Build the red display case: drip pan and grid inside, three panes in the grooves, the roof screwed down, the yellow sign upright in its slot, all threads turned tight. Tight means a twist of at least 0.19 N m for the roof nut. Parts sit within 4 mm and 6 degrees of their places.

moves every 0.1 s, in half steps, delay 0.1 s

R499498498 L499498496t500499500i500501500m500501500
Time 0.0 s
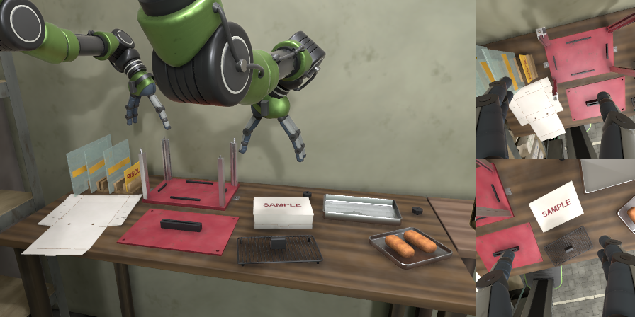C519 R514563452504600509592500461126t500425646i512574647m488574647e484506365 L426558513505599509585500447126t500575645i512426647m488426647e381490435

R497500497503494497500 L497498493504504500500t500491500i500509500m500509500
R493500498509486490500 L493498488511510502500t500488500i500512500m500512500
R487502499520472479500 L487498477522522507500t500489500i500511500m500511500
R479504502532456471500 L481496467533534509500t500489500i500511500m500511500
R475506501542442460500 L474498456546546512500t500489500i500511500m500511500
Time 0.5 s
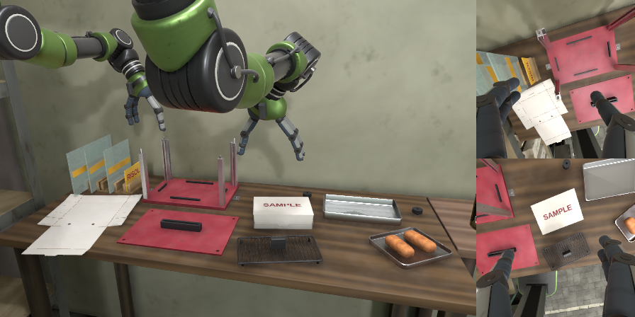C519 R513564453512597520596494474126t500425646i512574647m488574647e481509361 L424558510504598519578509438105t500562646i512439647m488439647e379497428

R471508503548430452500 L470498450553554514500t500489500i500511500m500511500
R469510503552424446500 L466498447556560517500t500489500i500511500m500511500
R470512505552420446500 L465498447557562519500t500489500i500511500m500511500
R472512506549418444500 L465500447555564520500t500489500i500511500m500511500
R472512506547416443500 L467502448552566523500t500489500i500512500m500512500
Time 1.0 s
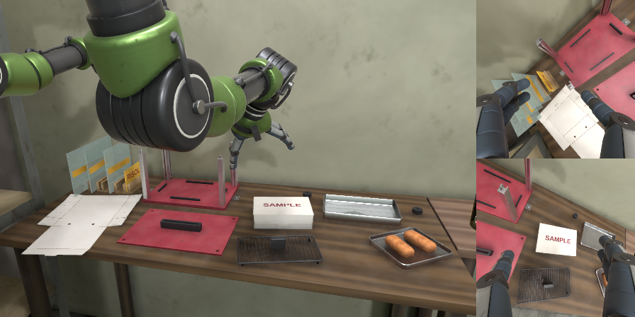C519 R508566455522577560591461516126t500425646i512574647m488574647e472515348 L418558501509585552547543422075t500547646i512454647m488454647e374510408

R473514508544414442500 L468500450549568526500t500489500i500512500m500512500
R473512508542414441500 L466500451545568528500t500488500i500512500m500512500
R476512509539414440500 L464500452542568531500t500488500i500512500m500512500
R475510508534414439500 L464500452541568534500t500487500i500513500m500513500
R478510509532414438500 L465500454540568536500t500494499i500504499m500504499
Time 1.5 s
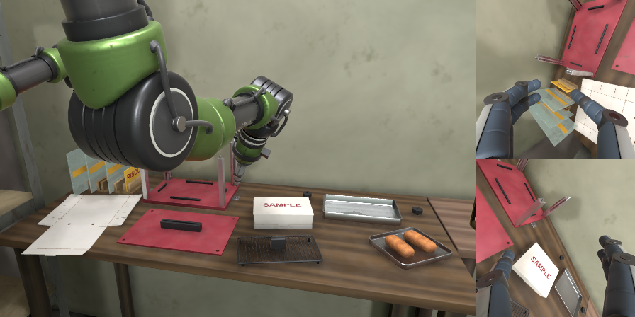C519 R502568458500546589543420542126t500425646i512574647m488574647e468518340 L411558491526566570495574432042t500530646i512471647m488471647e366518386

R478508511531414436500 L467498453536570538500t500483494i500513496m500513496
R476508511529414437500 L467498455533568541500t500495499i500504499m500504499
R476508511525412437500 L467498455532568543500t500487496i500511498m500511498
R477508513522412434500 L466498455529568547500t500505503i500498502m500498502
R477506513522414434500 L467498455527566547500
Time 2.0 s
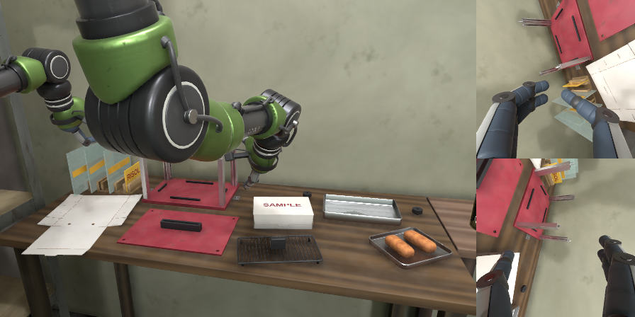C519 R496570460460536584474407528126t500425646i512574647m488574647e471517344 L404557481545558568445578470015t500515643i512483645m488483645e359520369

R475506514519414433500 L467496455524566551500
R473504515516414431500 L467496455523564553500
R473504515514414430500 L467496455522562556500
R473504515513416428500 L470496456521560559500
R473504515511416429500 L470496456517558560500
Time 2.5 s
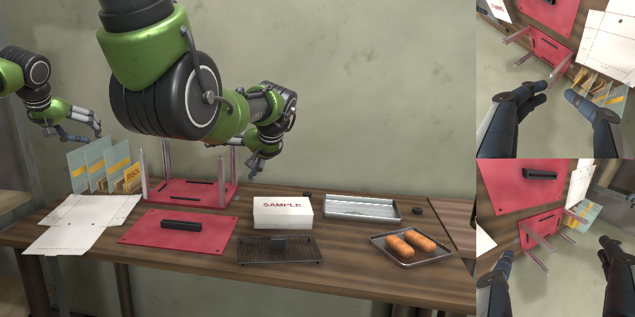C519 R489572464436558550425438476126t500425646i512574647m488574647e475513355 L396557470550569553414546522026t500522646i512479647m488479647e354519356

R471502513509416428500 L470496456516556563500
R471502513506418427500 L470496456514554565500
R469502514505418425500 L472496455513552568500
R471502513506422427500 L474496456513550566500
R473502513504428434500 L476496460511544562500
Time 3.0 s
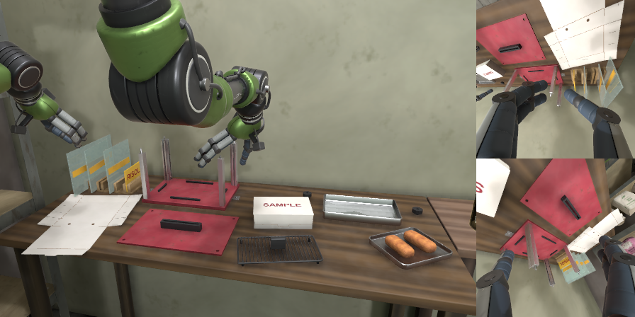C519 R484574466453586520431478431126t500425646i512574647m488574647e472511360 L390557462534583544418503557026t500522646i512479647m488479647e350517349

R478502509503442447500 L481498467509536550500
R482502505502458461500 L486498475506526538500
R488502502503474475500 L492498484504516522500
hold
hold
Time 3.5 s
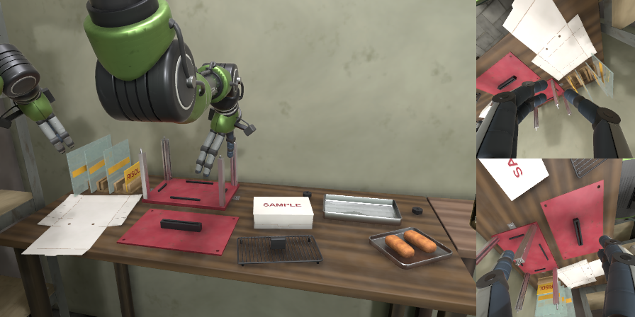C519 R481575468479597510457500410126t500425646i512574647m488574647e467511362 L386556456516589543437476574026t500522646i512479647m488479647e344515345

R501498497500500500500
L500498500500500500500
hold
L499498498
hold
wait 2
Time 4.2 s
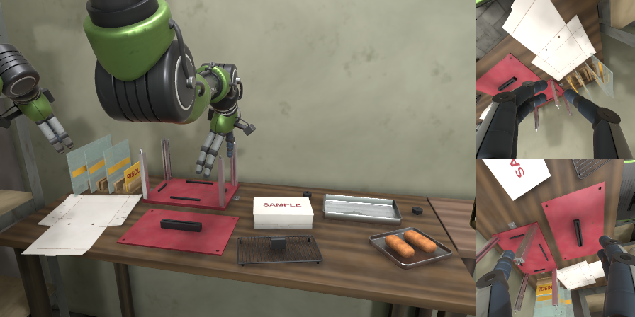C519 R481575468480597510458500409126t500425646i512574647m488574647e467511362 L386556456516589543437476574026t500522646i512479647m488479647e344515345

R499498496 L500498496
hold
R499498496 L500498496
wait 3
B501496501
B504488503
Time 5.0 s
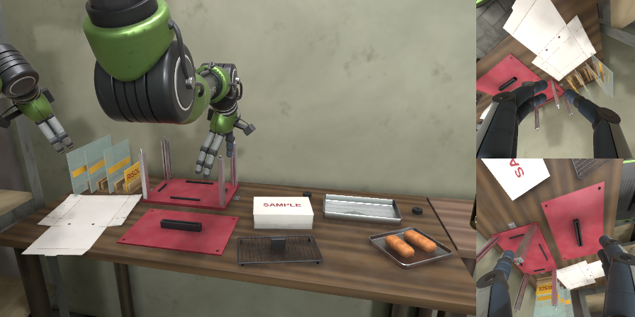C519 R481575467480597510458500409126t500425646i512574647m488574647e467511362 L386556455516589543437476574026t500522646i512479647m488479647e344515345

R503498497 B507480505
B509472506
B511465507
B513459509
B515453511
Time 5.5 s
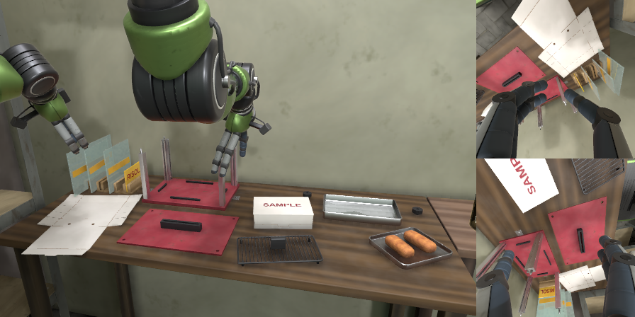C519 R492574467479597509459500409126t500425646i512574647m488574647e479511361 L398556453515589543436476573026t500522646i512479647m488479647e356515342

B517448512
B519443513
B520439513
B521436514
B522434515
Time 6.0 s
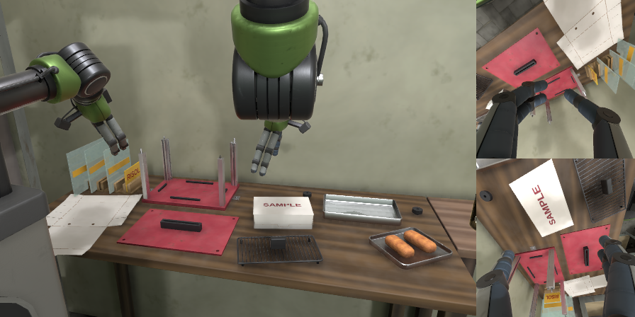C519 R517574468479597508464500407126t500425646i512574647m488574647e507511362 L423556450513589544432476569026t500522646i512479647m488479647e386515337

B522432515
B522432515
B522433515
B522434515
B521436514
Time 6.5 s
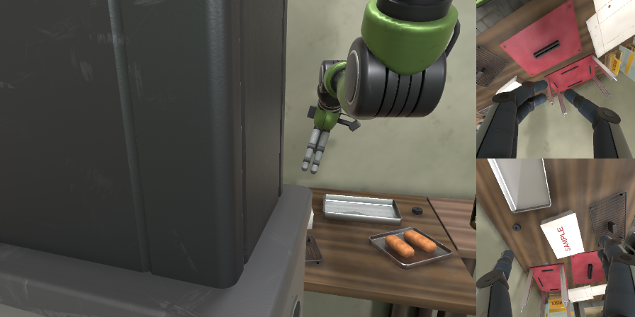C519 R550574470478597507470500405126t500425646i512574647m488574647e550511364 L458556446510589544428476565026t500522646i512479647m488479647e431515331

B520440514
B519444513
B517449512
B515454510
B513460509
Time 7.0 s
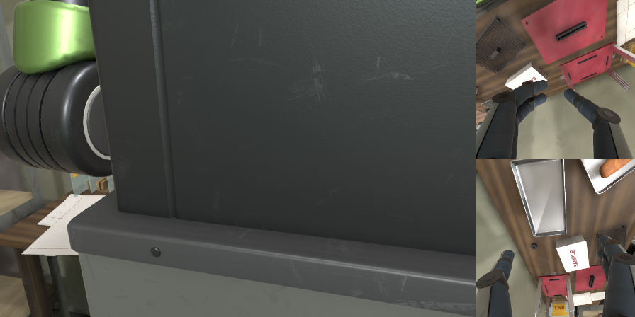C519 R574575474478597506474500403126t500425646i512574647m488574647e579511368 L484556445508589545425475562026t500522646i512479647m488479647e461515329

B510467507
B508475506
B506482504
B503489502
hold
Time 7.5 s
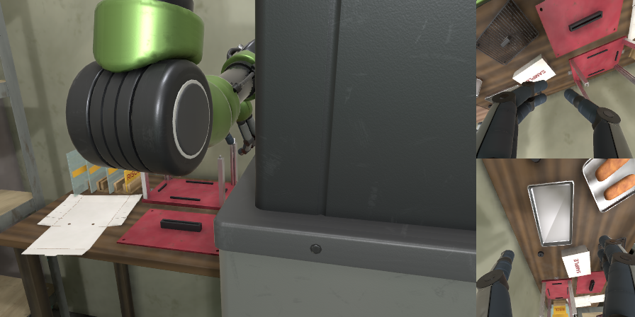C519 R584575476478597505476500403126t500425646i512574647m488574647e591511369 L494556445507589545424475560026t500522646i512479647m488479647e473515328

hold
hold
hold
hold
hold
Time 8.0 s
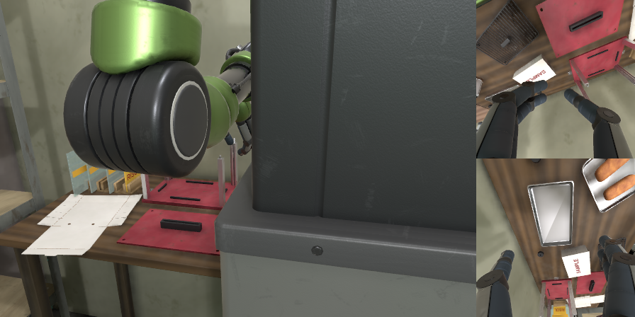C519 R584574475478597505476500403126t500425646i512574647m488574647e592511369 L494556445507589545424476560026t500522646i512479647m488479647e474515328

hold
hold
hold
hold
R500504498e500506502 L500506498e500508502
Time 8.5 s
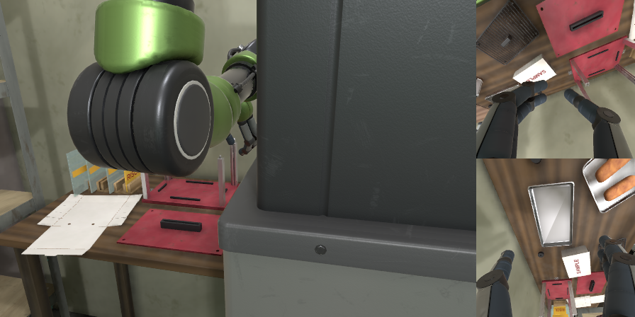C519 R584574475478597505476500403126t500425646i512574647m488574647e592511369 L494556445507589545424476560026t500522646i512479647m488479647e474515328

R500518498e500518502 L500518498e500520502
R502536498e500534502 L502536498e500536502
R502552498e500544502 L502552498e500546502
R500558498e501548504 L500558498e500550502
R500556498e501548504 L500556498e500550502
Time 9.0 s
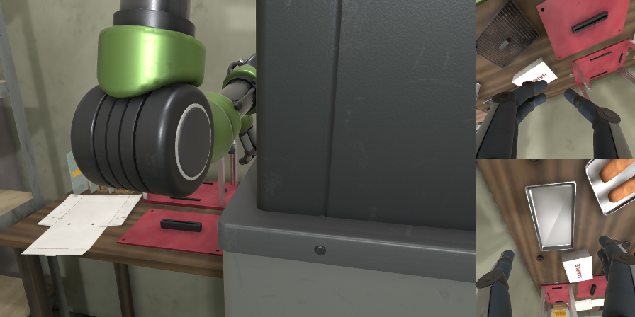C519 R584582475478597505476500403126t500425646i512574647m488574647e592516369 L494563445507589545424476560026t500522646i512479647m488479647e474520328

R500550498e500548502 L500552498e500550502
R500546498e500550502 L500548498e500550502
R500548498e500550502 L500548498e500552502
R500548498e500550502 L500548498e500552502
R500548498e500550502 L500546498e500552502
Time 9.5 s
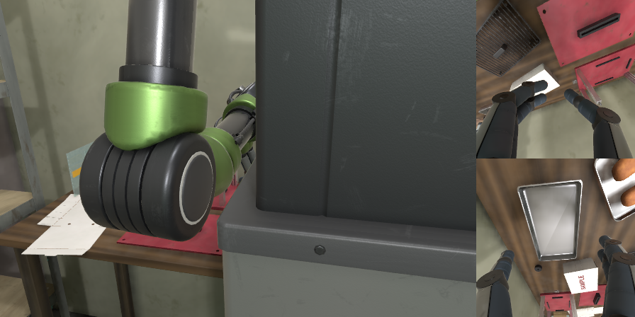C519 R584594475478597505476500403126t500425646i512574647m488574647e592529369 L494576445507589545424476560026t500522646i512479647m488479647e474533328

R500538498e500550500 L500538498e500552502
R502524498e500538500 L502524498e500540502
hold
hold
hold
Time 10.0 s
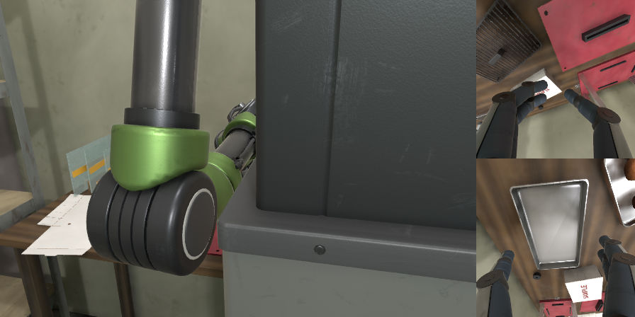C519 R584600475478597505476500403126t500425646i512574647m488574647e592536369 L494581445507589545424476560026t500522646i512479647m488479647e474540328

L500500498
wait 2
R498506500
R494518501
R492532501
R490542502
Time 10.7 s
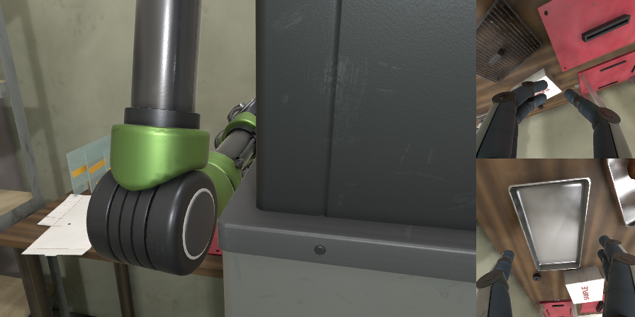C519 R584602476478597505476500403126t500425646i512574647m488574647e592536370 L494582445507589545424476560026t500522646i512479647m488479647e474540328

R490546502
R490546502
R490540502
R492534499t500501500i500499500m500499500
R494524499t500505500i500495500m500495500
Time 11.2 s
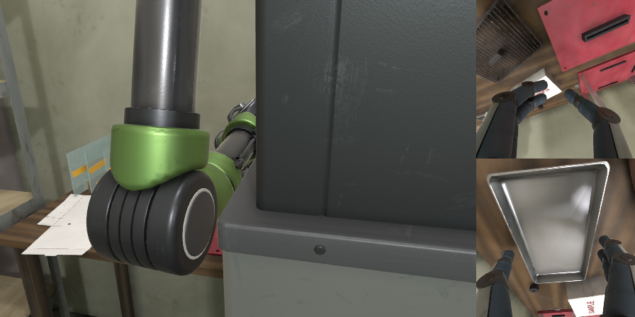C519 R582611477478597505476500403126t500425646i512574647m488574647e591535373 L494582445507589545424476560026t500522646i512479647m488479647e474540328

R498514498
R498506500t500504500i500496500m500496500
Rt500504500i500496500m500496500
R500502498t500501500i500496500m500496500
Rt500499500i500499500m500499500
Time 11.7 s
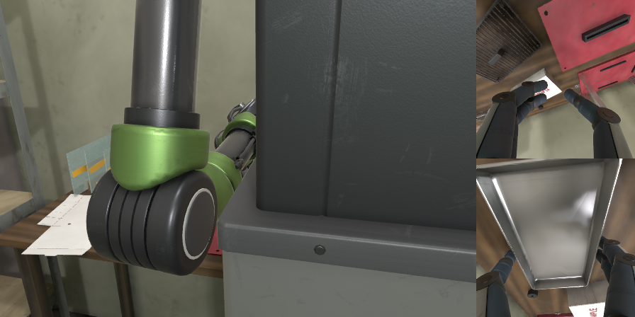C519 R581614477478597505476500403120t500430645i512567647m488567647e591534374 L494582445507589545424476560026t500522646i512479647m488479647e474540328

Rt500506502i500496501m500497501
Rt500516504i500490503m500491503
Rt500525504i500484503m500484503
Ri500483503m500483503
R499490496i500482503m500482503
R499478496t500520503
R500454498
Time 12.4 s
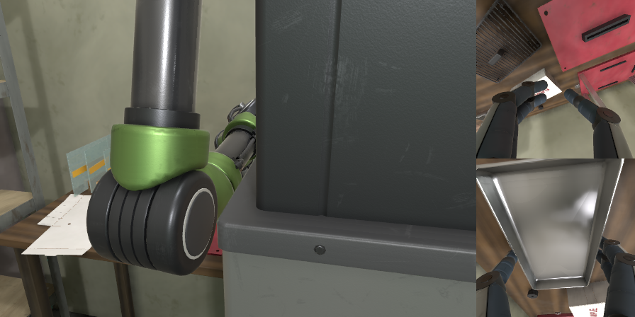C519 R581614477478597505476500403116t500434646i512567647m488567647e591534373 L494582445507589545424476560026t500522646i512479647m488479647e474540328

R500432500
R500408498
R499390496
R497380494
R497378492
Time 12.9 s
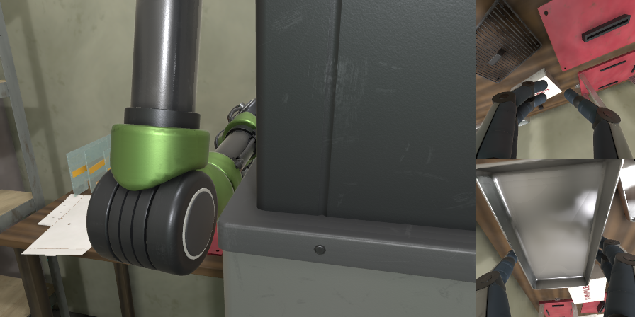C519 R581599477478597506476500403116t500434646i512567647m488567647e591536370 L494582445507589545424476560026t500522646i512479647m488479647e474540328

R497376492
R497376492
R494384491
R494398491
R494420491
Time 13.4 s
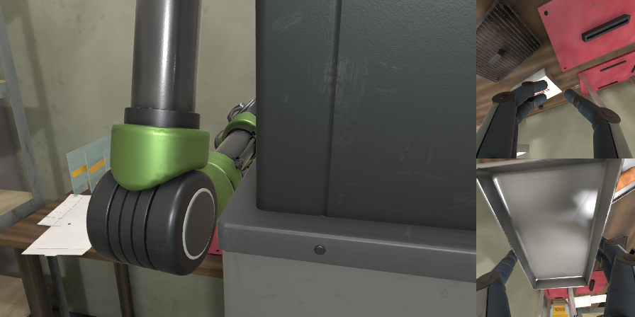C519 R580573475478597506476500403116t500434646i512567647m488567647e590536370 L494582445507589545424476560026t500522646i512479647m488479647e474540328

R494442491
R497464492500502500500
hold
hold
R500498498
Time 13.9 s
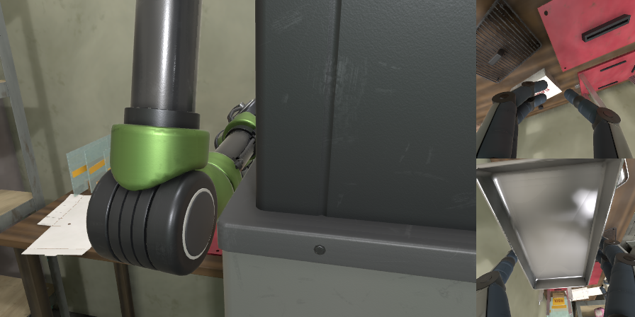C519 R579561474478597506475500403116t500434646i512567647m488567647e590535372 L494582445507589545424476560026t500522646i512479647m488479647e474540328

hold
hold
B500502500
B501508500
B501517500
B502525500
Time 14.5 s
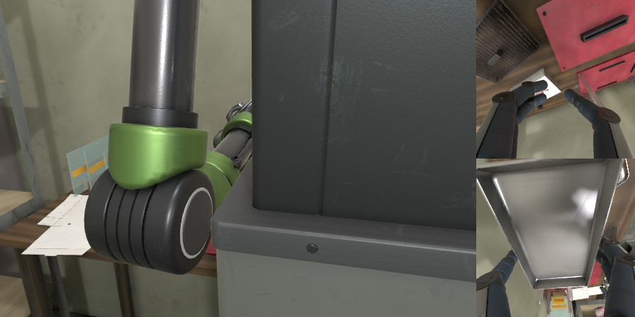C519 R578561474478597506475500403116t500434646i512567647m488567647e589535372 L493581446507589545424475560026t500522646i512479647m488479647e473540329

B502532500
Rt500519503i500480503m500481503 B503539500
B503545500
B503550500
B503555500
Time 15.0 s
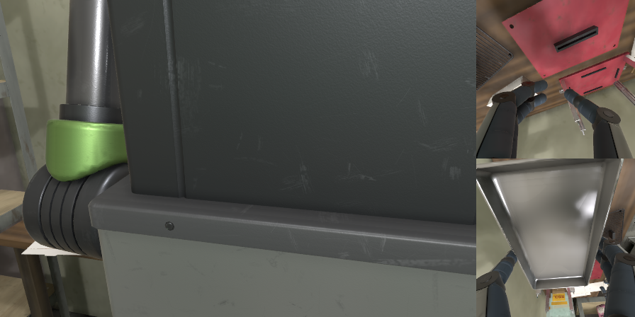C519 R558561481478597506475500403116t500433646i512566647m488566647e571535378 L473582452507589545424476560026t500522646i512479647m488479647e456540334

B504560500
B504564500
B504566501
B505568501
B505568500
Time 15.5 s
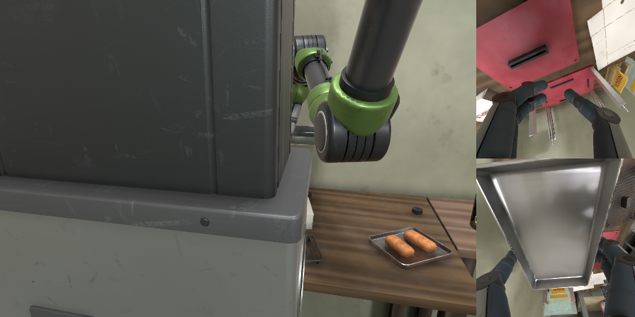C519 R522561492478597506475500403116t500433646i512566647m488566647e533535390 L437582463507589545424476560026t500522646i512479647m488479647e417540346

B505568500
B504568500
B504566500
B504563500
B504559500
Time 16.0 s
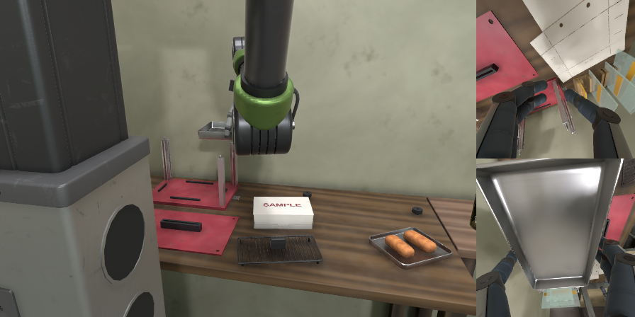C519 R490561502478597506475500403116t500433646i512566647m488566647e505535399 L406582473507589545424476560026t500522646i512479647m488479647e389540355

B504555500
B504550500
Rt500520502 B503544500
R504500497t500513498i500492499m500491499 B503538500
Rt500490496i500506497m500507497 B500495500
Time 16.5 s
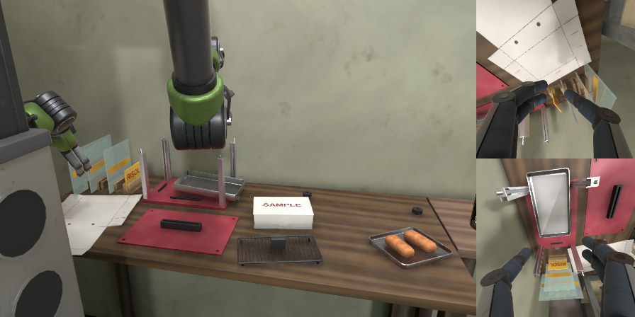C519 R464561511478597506475500403077t500454649i512548650m488549650e478535408 L379582482507589545424476560026t500522646i512479647m488479647e362540364

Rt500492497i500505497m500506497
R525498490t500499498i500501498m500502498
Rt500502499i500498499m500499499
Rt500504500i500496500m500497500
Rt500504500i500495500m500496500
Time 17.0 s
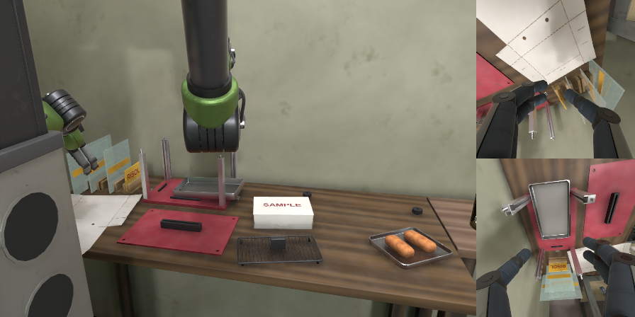C519 R472561508477597506475500403080t500453646i512549647m488550647e480535407 L387580480506589545424474560026t500522646i512479647m488479647e363540364

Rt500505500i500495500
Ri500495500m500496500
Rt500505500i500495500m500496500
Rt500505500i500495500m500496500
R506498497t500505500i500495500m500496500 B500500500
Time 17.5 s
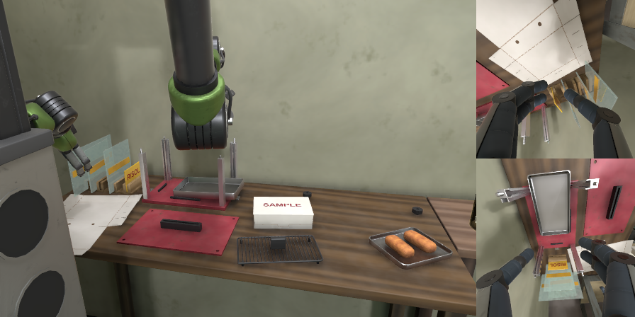C519 R468561509478597506475500403067t500459646i512542647m488545647e479535408 L383581481507589545424476560026t500522646i512479647m488479647e363540364

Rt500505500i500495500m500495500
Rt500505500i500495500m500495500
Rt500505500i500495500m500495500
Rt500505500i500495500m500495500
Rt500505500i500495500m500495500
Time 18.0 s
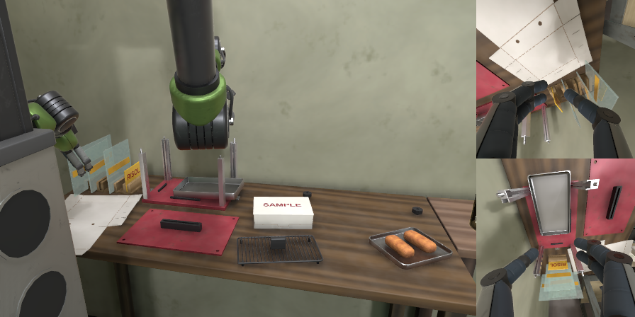C519 R467560510478597506475500403055t500465646i512536647m488539647e478535408 L382582481507589545424476560026t500522646i512479647m488479647e363540364

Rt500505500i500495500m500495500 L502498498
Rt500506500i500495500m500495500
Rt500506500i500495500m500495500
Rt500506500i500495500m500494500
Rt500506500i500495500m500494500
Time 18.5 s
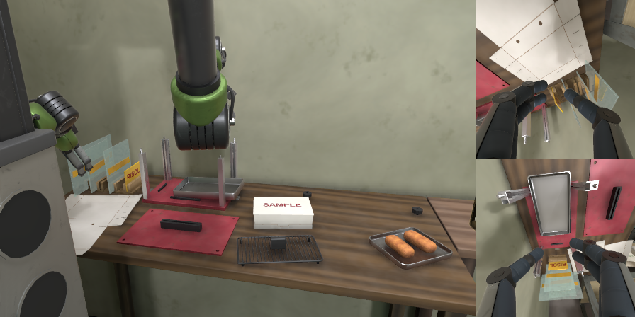C519 R467560510478597506475500403040t500473646i512529647m488532647e478535408 L383582481507589545424476560026t500522646i512479647m488479647e363540364

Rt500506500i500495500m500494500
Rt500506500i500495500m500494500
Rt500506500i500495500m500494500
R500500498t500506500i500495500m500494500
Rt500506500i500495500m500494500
